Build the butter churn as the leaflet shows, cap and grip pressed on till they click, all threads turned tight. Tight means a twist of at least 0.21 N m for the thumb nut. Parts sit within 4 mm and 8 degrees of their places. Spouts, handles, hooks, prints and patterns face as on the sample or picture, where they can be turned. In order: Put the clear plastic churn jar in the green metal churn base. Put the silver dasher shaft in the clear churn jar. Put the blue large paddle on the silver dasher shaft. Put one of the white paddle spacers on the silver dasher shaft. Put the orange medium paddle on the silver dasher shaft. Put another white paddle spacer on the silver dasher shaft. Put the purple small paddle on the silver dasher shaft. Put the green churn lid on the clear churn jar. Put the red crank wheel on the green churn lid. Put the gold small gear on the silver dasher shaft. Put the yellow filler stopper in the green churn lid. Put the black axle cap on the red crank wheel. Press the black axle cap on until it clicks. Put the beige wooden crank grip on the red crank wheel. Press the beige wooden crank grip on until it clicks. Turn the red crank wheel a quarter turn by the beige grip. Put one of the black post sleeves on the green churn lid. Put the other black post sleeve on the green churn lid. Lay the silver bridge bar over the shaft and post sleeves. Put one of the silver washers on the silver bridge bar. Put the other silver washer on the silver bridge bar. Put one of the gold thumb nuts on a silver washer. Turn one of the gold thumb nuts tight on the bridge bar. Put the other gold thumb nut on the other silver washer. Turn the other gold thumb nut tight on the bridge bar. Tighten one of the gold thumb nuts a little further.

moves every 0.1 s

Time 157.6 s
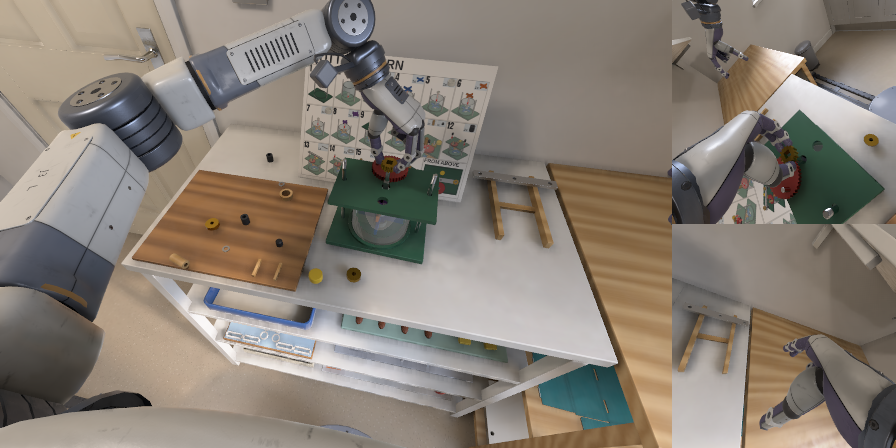C551 R626577332500600500563500578096t515487623i524606624m506606625r490540566l479539560e640536234 L525585361500600500410500545020t514472624i523437625m506439625r489457556l478458551e435552336 E512551

hold
hold
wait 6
L501508500500498500500
L501517499500496500500
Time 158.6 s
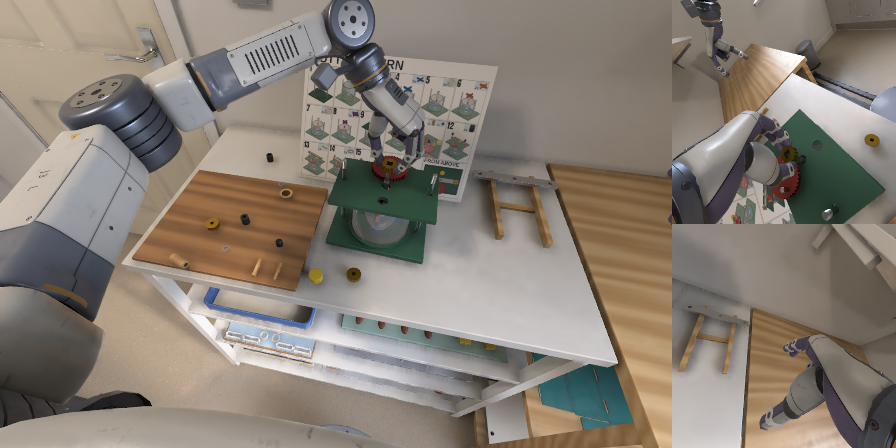C551 R626577332500600500563500578096t515487623i524606624m506606625r490540566l479539560e640536234 L525587361500600500410500543020t514472624i523437625m506439625r489457556l478458551e435553336 E512551

L500524499
L500522500
L501517500
L501511500
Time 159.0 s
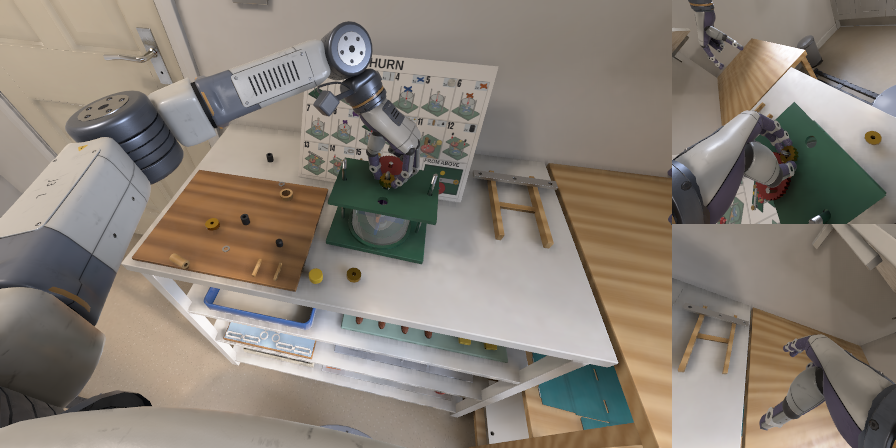C551 R626577332500600500563500578096t515487623i524606624m506606625r490540566l479539560e640536234 L525595361500600500409500541020t514472624i523437625m506439625r489457556l478458551e434557336 E512551

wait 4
L500500500
hold
L500501500
L500504500
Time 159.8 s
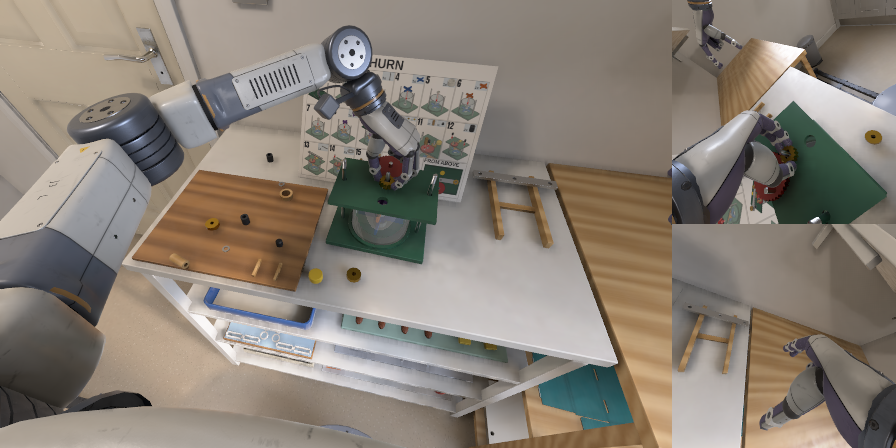C551 R626577332500600500563500578096t515487623i524606624m506606625r490540566l479539560e640536234 L525596361500600500409500541020t514472624i523437625m506439625r489457556l478458551e434558336 E512551

L500505500
hold
hold
hold
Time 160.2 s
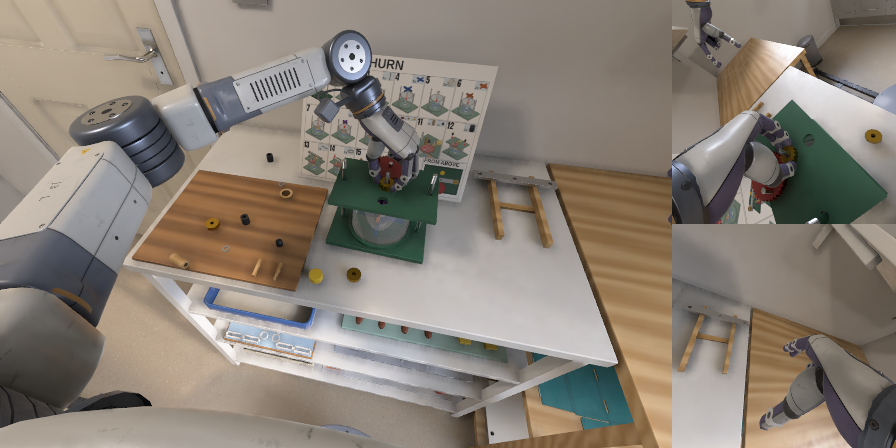C551 R626577332500600500563500578096t515487623i524606624m506606625r490540566l479539560e640536234 L525597361500600500409500541020t514472624i523437625m506439625r489457556l478458551e434559336 E512551

hold
L500500500500498500500
L500500500500495500500
L500500500500490500500e491496499
